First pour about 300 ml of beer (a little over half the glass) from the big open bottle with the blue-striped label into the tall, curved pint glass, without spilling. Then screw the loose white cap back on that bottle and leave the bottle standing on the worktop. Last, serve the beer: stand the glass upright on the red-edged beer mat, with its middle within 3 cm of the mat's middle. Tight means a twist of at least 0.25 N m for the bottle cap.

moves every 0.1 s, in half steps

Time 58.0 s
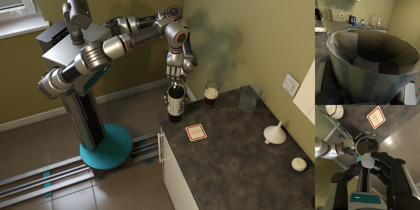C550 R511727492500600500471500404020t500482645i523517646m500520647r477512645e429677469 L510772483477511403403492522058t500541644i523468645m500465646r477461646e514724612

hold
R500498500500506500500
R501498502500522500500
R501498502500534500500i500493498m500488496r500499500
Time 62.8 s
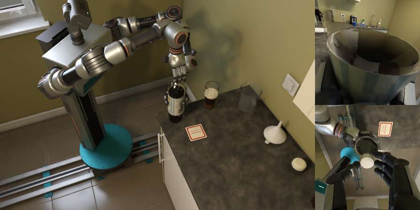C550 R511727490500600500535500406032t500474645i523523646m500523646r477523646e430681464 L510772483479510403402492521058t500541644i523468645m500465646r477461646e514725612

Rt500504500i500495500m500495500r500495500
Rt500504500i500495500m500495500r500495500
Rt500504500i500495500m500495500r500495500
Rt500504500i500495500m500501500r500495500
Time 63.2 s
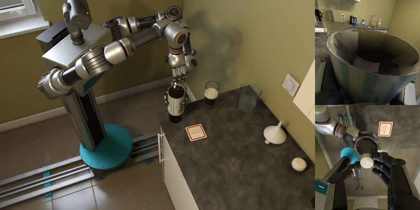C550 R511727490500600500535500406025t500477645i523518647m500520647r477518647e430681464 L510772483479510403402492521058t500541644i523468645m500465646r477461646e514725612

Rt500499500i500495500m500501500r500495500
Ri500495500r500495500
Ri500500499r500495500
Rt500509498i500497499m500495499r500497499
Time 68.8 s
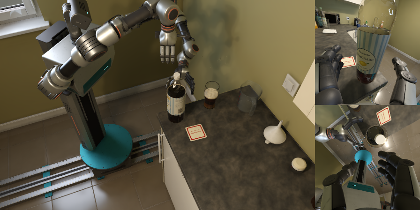C550 R502707506501600500490500401051t500465645i523533647m500534647r477533646e424671478 L520770513485508401401494514121t500570645i523431646m500431647r477431647e507722636

R480484535 L567504569495474497500
R490492519 L574510563495470497500
R497496508 L578520557495468497500
L575534551495468497500
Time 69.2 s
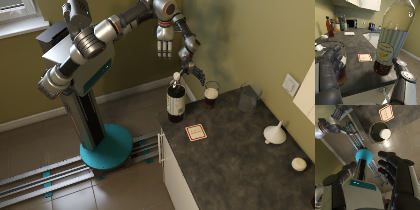C550 R500705509500600500490500401051t500465645i523533647m500534647r477533646e423669480 L537773526508504400400497492121t500571645i523431646m500431647r477431647e502728649

L576542546495470497500
L571546540496472495500
L561544532496476495500
L548536525497480497500
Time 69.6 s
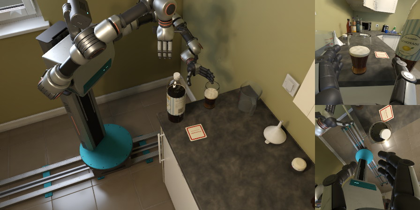C550 R500705509500600500490500401051t500465645i523533647m500534647r477533646e423669480 L552783534527501404404500473121t500571645i523431646m500431647r477431647e500739653

L534524518499486498500
L519514510497492500500
hold
L500500500
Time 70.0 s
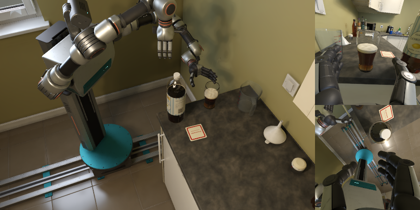C550 R500705509500600500490500401051t500465645i523533647m500534647r477533646e423669480 L555785536532500405405500468121t500571645i523431646m500431647r477431647e500742653

hold
L500500500
L502500493t500494500i500506500m500505500r500505500
L504500483
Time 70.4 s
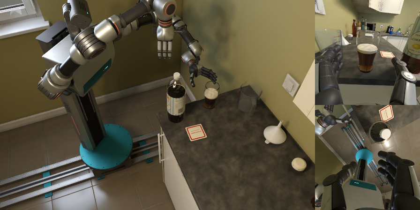C550 R500705509500600500490500401051t500465645i523533647m500534647r477533646e423670480 L556785535532500405405499468116t500568645i523434647m500434647r477434647e500742652

L510500468i500505500m500504500r500505500
L517500452t500498500i500503500m500504500r500504500
L522500439t500498500i500502500e530504446
L524500432t500499500i500501500m500499500r500499500e530506440
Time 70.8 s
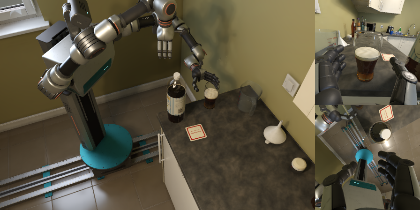C550 R500705509500600500490500401051t500465645i523533647m500534647r477533646e423669480 L559785524532500405405499468108t500564645i523438646m500439647r477438647e505743644

L521500438t500497500i500503500m500501500r500502500e524508448
L515500450t500500499i500501500m500501500r500501500e517508459
L511498464t500498500i500502500e512504468
L509498474t500500499i500499500e509502477
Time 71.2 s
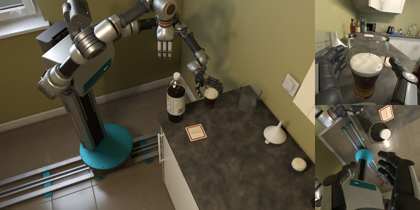C550 R500705509500600500490500401051t500465645i523533647m500534647r477533646e423669480 L563785514532500405405499468106t500562645i523440646m500439647r477439647e509744634

L507500484e505502485
Li500499500e502502496
hold
hold
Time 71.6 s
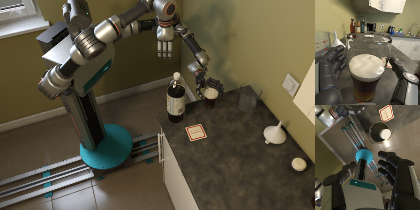C550 R500705509500600500490500401051t500465645i523533647m500534647r477533646e423670480 L563785512532500405405499468106t500562644i523439646m500439647r477439647e510745632

Lt500500501
hold
hold
L503504500
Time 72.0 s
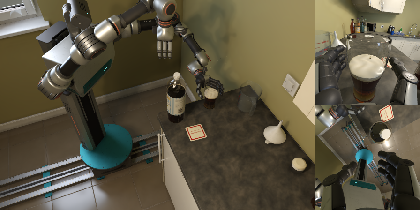C550 R500705509500600500490500401051t500465645i523533647m500534647r477533646e423670480 L563785513532500405405499468106t500563645i523439646m500439647r477439647e510745632

L506506500
L506504500
hold
hold
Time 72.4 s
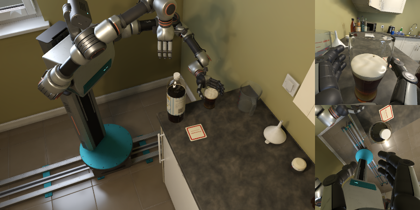C550 R500705509500600500490500401051t500465645i523533647m500534647r477533646e423670480 L564786513532500405405499468106t500562645i523439646m500439647r477439647e510745631

Li500501500
Lt500494500i500507500m500505500r500506500
Lt500489500i500512500m500511500r500511500
Lt500489500i500513500m500511500r500511500
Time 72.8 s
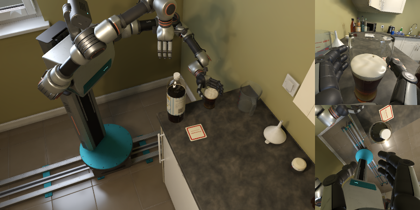C550 R500705509500600500490500401051t500465645i523533647m500534647r477533646e423670480 L564786513532500405405499468096t500558645i523445646m500444647r477444647e510745631

Li500513500m500511500r500511500
Lt500495500i500512500m500511500r500512500
Lt500495500i500505500m500510500r500510500
Lt500493499i500504500m500505500r500505500
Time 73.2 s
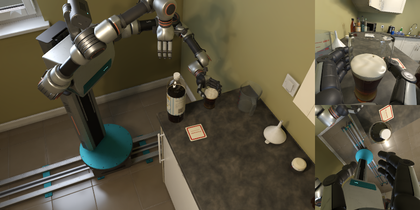C550 R500705509500600500490500401051t500465645i523533647m500534647r477533646e423670480 L564786513532500405405499468076t500551645i523458646m500457647r477458647e510745631

Lt500491499i500501500m500504500r500503500
Lt500497500i500504500r500502500
Lt500489500i500509499m500508499r500507499
Lt500479498i500515498m500514498r500511498
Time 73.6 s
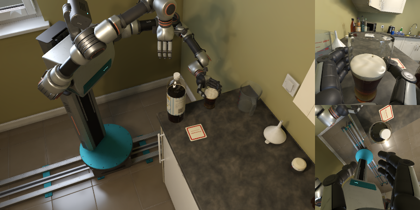C550 R500705509500600500490500401051t500465645i523533647m500534647r477533646e423670480 L564786513532500405405499468073t500549645i523458646m500458647r477461647e510745631

Lt500478498
Lt500476497i500517498m500516498r500513498
Lt500478497
Lt500480498i500516498m500515498r500511499
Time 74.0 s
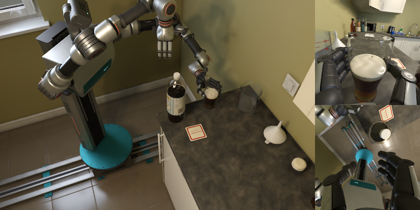C550 R500705509500600500490500401051t500465645i523533647m500534647r477533646e423670480 L564786512532500405405499468070t500547644i523459646m500459647r477462646e510745631

Lt500481499i500515499m500514499
Lt500483499i500514499m500513499r500510499
L498492501t500484499r500509499
L500482500
